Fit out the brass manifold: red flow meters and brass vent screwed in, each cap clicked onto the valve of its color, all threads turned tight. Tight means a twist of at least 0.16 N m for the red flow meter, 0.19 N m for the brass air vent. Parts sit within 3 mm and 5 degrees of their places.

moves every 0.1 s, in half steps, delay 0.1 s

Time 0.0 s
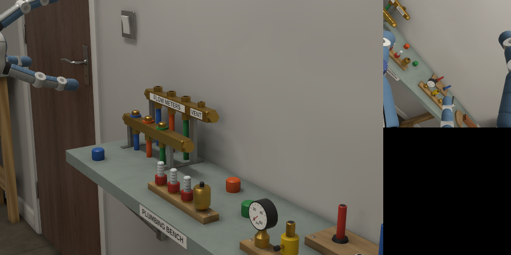C516 R443533485571507570567463436142t500418647i571541647m429541647e362496506

hold
R500500503t500506500i495497500m505497500
R501500507t500512500i490494500m510494500
R501500507t500511500i490494500m510494500
Rt500509499i491495499m509495499
Rt500506500i491495500m509495500
R500500500t500505500i490495500m510495500
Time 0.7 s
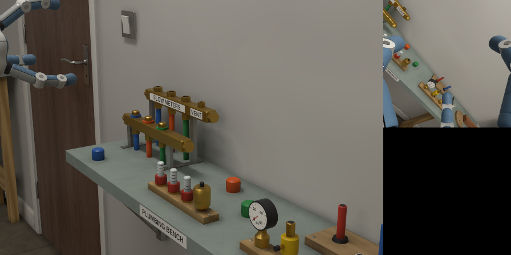C516 R443533486571507570567463436121t500431647i559534647m441534647e362495507

Rt500506500i490494500m510494500
Rt500507500i490494500m510494500
Rt500508500i490494500m510494500
R500500500t500508500i490494500m510494500
Rt500508500i490494500m510494500
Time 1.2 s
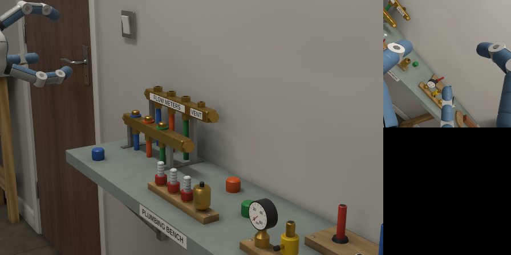C516 R443533486571507570567463436091t500441647i544526647m456526647e362495507

R503502503499500501500t500508500i491495500m509495500
R510510507496500504500t500508500i496497500m504497500
R520518514494498508500t500511500i497498500m503498500
R527528522490498513500t500501500
R533540529483498517500t500507499i488494497m512494497
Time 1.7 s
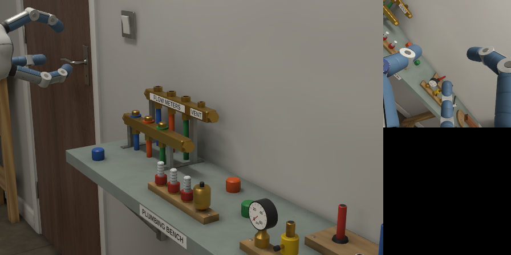C516 R445536487570510570569463437067t500455647i534519647m466519647e363495507

R539548537477498519500t500503500i499500500m501500500e519494526
R543554542474498522500t500505500e523492533
R544558546467498523500t500503500e519492537
R544560546460498522500e513492540
R543560545456498518500e511492543
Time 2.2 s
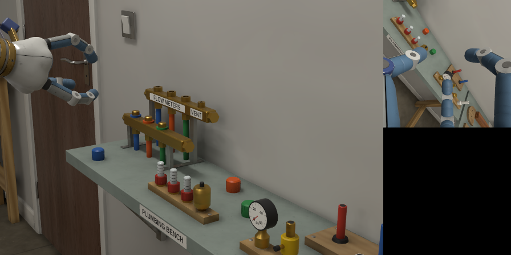C516 R456550497564537567577464447059t500461647i532518647m468518647e368494513

R542554543452498513500e505492545
R542546543446496510500e498492547
R542532540443496505500e492494547
R545518540443496496500
R543504547445494489500
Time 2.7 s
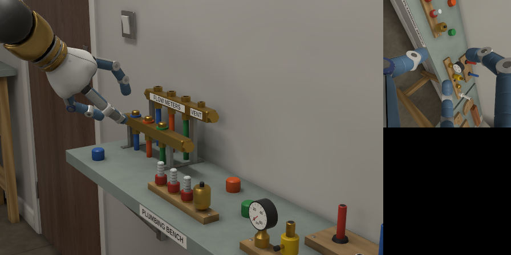C516 R467564508556570544583454468059t500462646i532519647m468519647e369492524

R537494561449490488500
R528488584456488487500e468496531
R515488608468486487500e461496523
R501488633475482488500e457498516
R485490643480480488500e456500509
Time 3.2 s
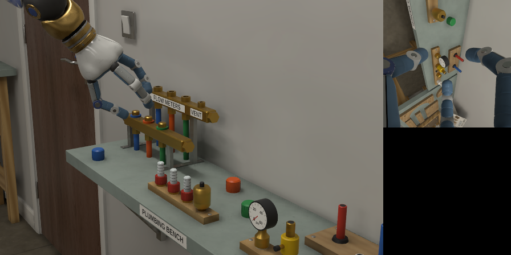C516 R476564525561577519579438499059t500462646i532519647m468519647e362491533

R472492638489478488500e459500501
R462492634493476487500e461500494
R458490627496476487500e465502487
R457488617499478487500e469504483
R454486605502478487500e475504480
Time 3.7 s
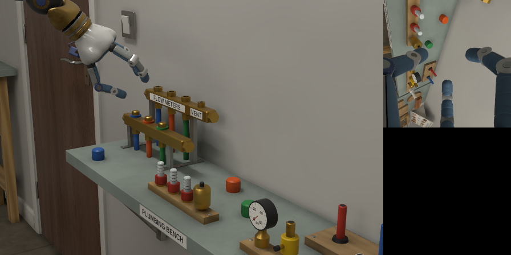C516 R470561561566572522569431521059t500462646i532519647m468519647e352491533

R455486594504478487500e479502478
R456488581504480490500e485502479
R461490569506484492500e490502479
R465490556506486494500e492502480
R472492541504488496500e495502486
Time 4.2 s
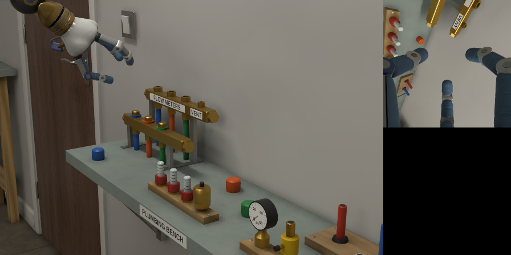C516 R459558585568564535556423530059t500462646i532519647m468519647e346492528

R483496525503492497500e497502489
R491498511
hold
hold
hold
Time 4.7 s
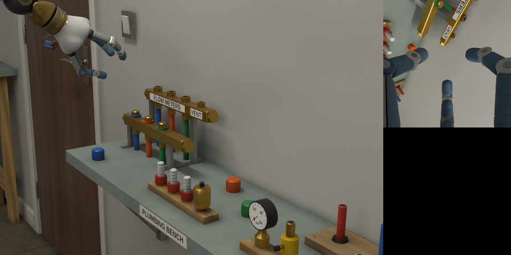C516 R454557592567562541553421532059t500462646i532519647m468519647e345492526

B502497500
B507488500
B513475500
B520463500
B525454500
B529448500
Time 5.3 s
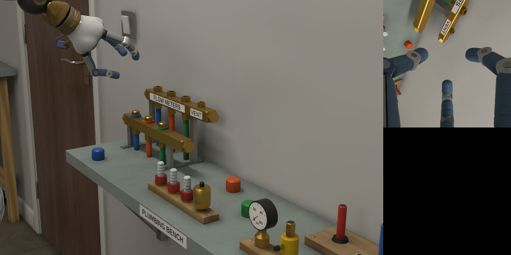C516 R465557591567562541553421532059t500462646i532519647m468519647e356492525

B529447500
B528449500
B524455500
B519464500
B513476500
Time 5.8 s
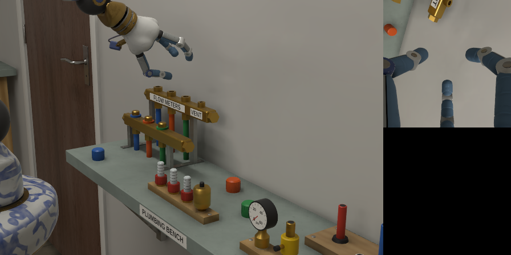C516 R498557589567562541553421532059t500462646i532519647m468519647e390492523

B506489500
hold
hold
hold
hold
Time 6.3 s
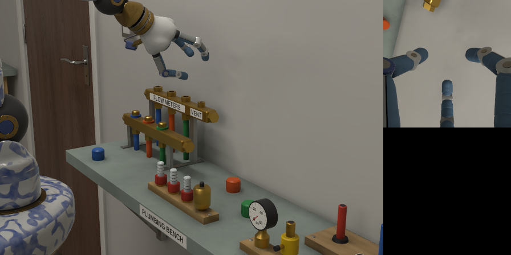C516 R502557588567562541553421532059t500462646i532519647m468519647e393492522

hold
hold
R494510497497500506500
R489524494491500514500
R480546488487500521500
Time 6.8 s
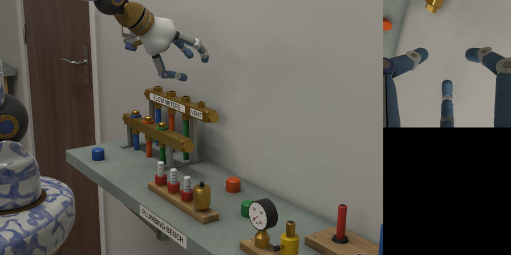C516 R501558588566564540555423533059t500462646i532519647m468519647e393492522

R475566485483498525500
R469580483481498529500
R465586481481498529500
R465590481481498529500
R464592480480500531500
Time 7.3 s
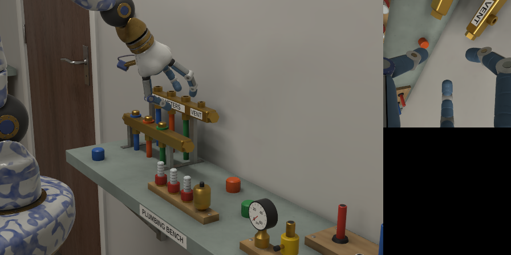C516 R493578583547583529570444544059t500462646i532519647m468519647e399492526

R465592481480500531500
R465590481481498529500
R468580484483498531500
R473568487484498529500
R483550491485498522500
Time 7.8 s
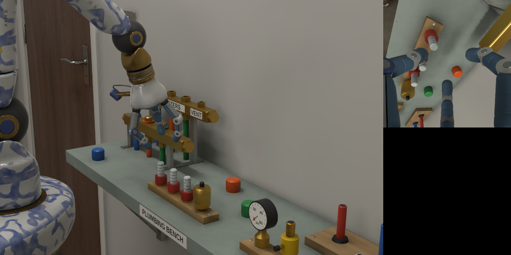C516 R483601578522597514581474552059t500462646i532519647m468519647e412491534

R490534493488500517500
R496516496493500510500
R499504499
hold
hold
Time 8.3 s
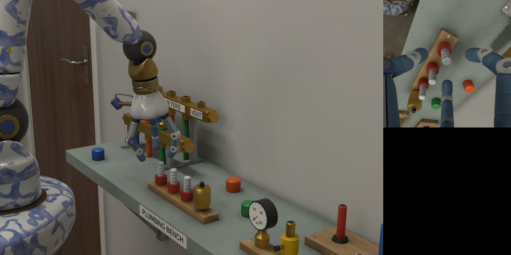C516 R481608577512599507583486554059t500462646i532519647m468519647e420493539

hold
R503510500t500502500i497498500m503498500
R506524500t500505500i495497500m505497500
R510542499
R510552499t500505500i495497500m505497500
R510554499t500505500i495497500m505497500
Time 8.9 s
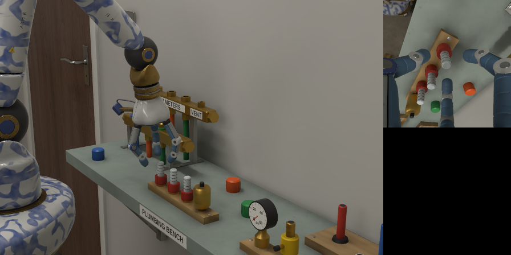C516 R482613577512599507583486554051t500466646i528517647m472517647e424494541

R507548499i495497500m505497500
R504536499t500504500i495497500m505497500
R503524500t500504500i495497500m505497500
R501512501t500504500i495497500m505497500
R500504500t500504500i495497500m505497500
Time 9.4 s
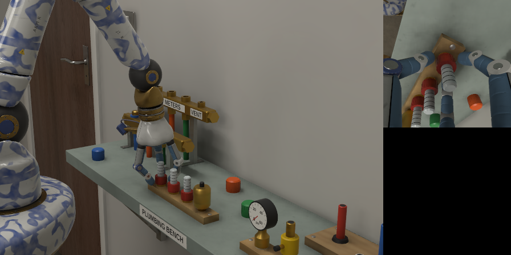C516 R484624576512599507583486554035t500473646i521513647m479513647e433497546

Rt500505500i495497500m505497500
Rt500505500i495497499m505497499
R500500500t500502500i499499499m505497499
Rt500504498i493496497m506496497
Rt500509496i487492493m512493493
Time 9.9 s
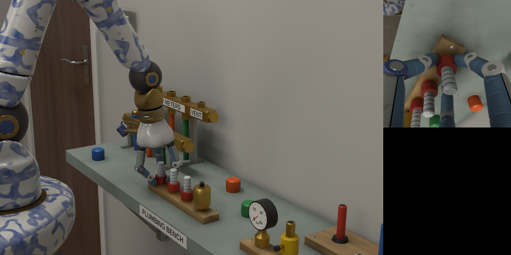C516 R484624576512599507583486554025t500477647i517510647m484510647e433497547

Rt500513494i482490490m517490490
Rm516491491
Ri484491491
R500496500
R500484500501500501500
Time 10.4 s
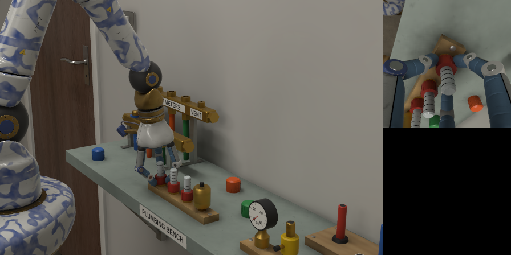C516 R484625576512599507583486554022t500478646i515509646m485509646e433497547

R500466503
R500444517
R497428537
R495428561
R494434578499500501500
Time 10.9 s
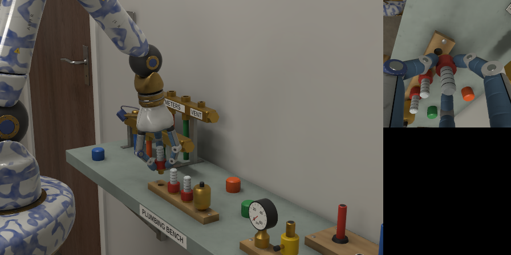C516 R483614580511599508583486554022t500478646i515509646m485509646e426495543

R494444592
R494450597
R493456599
R491458600501500501500
R491460600
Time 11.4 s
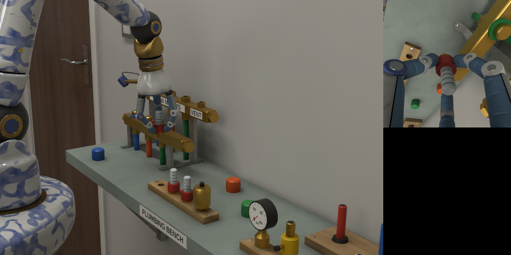C516 R482599604511599507583487554022t500478646i515509646m485509646e425495549

R494460600
R494462600501500501500
R491460600
R493460599
R493460599500500500500
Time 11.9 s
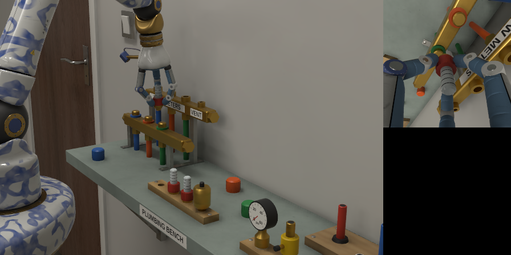C516 R480588631510599506584488554022t500478646i515509646m485509646e430501562

R494460600
R494460600501500501500
R496464590
R497472578
R499488557500498500500
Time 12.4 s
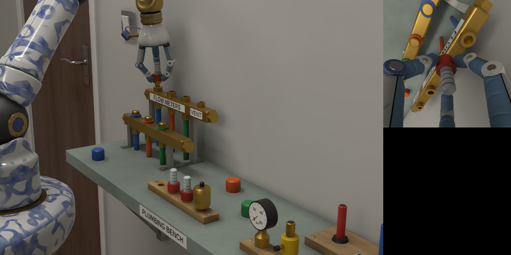C516 R478578657509599506584489554022t500478646i515509646m485509646e435514580

R498502535
R500504517
hold
hold
Ri485490492
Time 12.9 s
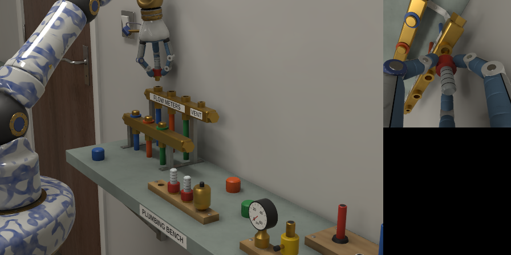C516 R478577665509599506583490554022t500478646i515509646m485509646e437523589

R500502500
R503512503
R503522506
R503518506
hold
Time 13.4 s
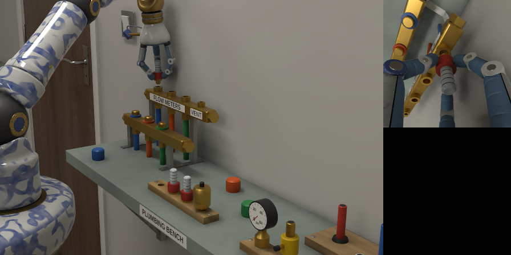C516 R478580666509599506583490554022t500478646i516509646m485509646e437524589

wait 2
R501500499
hold
R500502500
R500508500
R500510500
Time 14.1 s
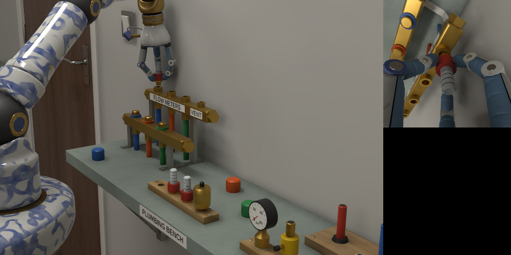C516 R479581666509599506583489554022t500478646i516509646m485509646e437524589

R500510500
R500510500
R500510500t500513494m514491492
hold
R501500501
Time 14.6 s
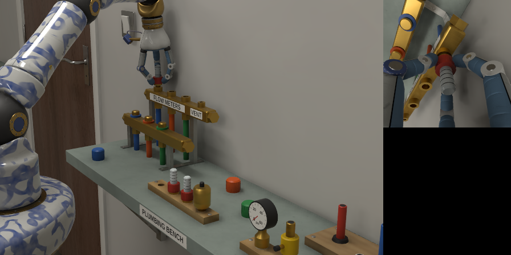C516 R478583666509599506583489554022t500477646i515508646m485508646e437523589

hold
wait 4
R500500500507502490500
R496500499513502482500
R494500497515500478500
R496500499515500478500
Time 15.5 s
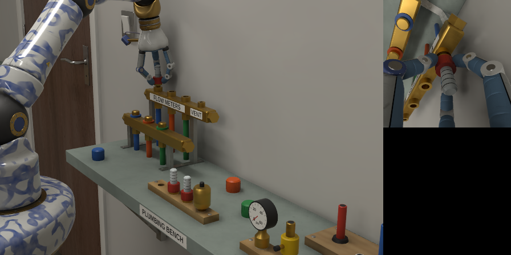C516 R478583666515598510583482553022t500478646i516508647m485508646e434518586

R497500500516500476500
R499500499516504479500
R501500501516522490500
R504500501520542503500t500511496i484488489m516489490
R504500501524564513500
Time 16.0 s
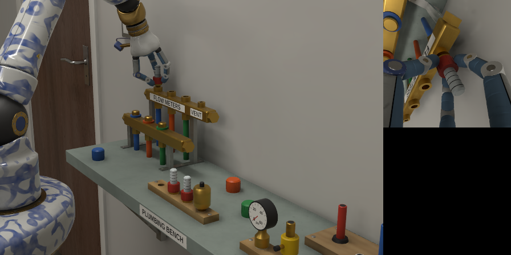C516 R478583666532593521581462545023t500480644i516510648m485510647e426509579

R504502501528580517500
R504502501532586519500i482490489m514488491
R504502501532586519500
R504502501532586519500i481491489m512488493
R504502501532586519500
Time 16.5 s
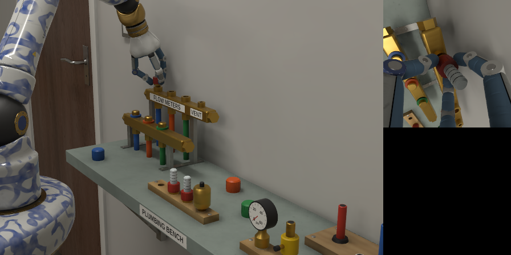C516 R478583665532592521593474474023t500478645i518508648m487510645e423509580

R504502501532588519500i480493489m510489494
R504502504529582519500
R503502506520552512500t501514494i479495489m508490496
hold
hold
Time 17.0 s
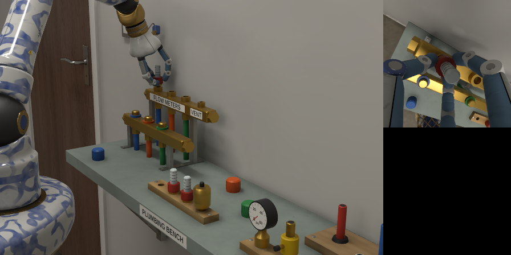C516 R478583665533592521555499416022t500477646i517507647m487510644e418510581

Rt501514494m508488497
Rt500510496i485495492m507492498
R503500506t500504499i495499498m502497500
R501498510500496500500t500499500i501500500m501500500
R501498510496484496500t500499500i501501500m499500500
R501500507489466491500t500498500i502500500m500500499
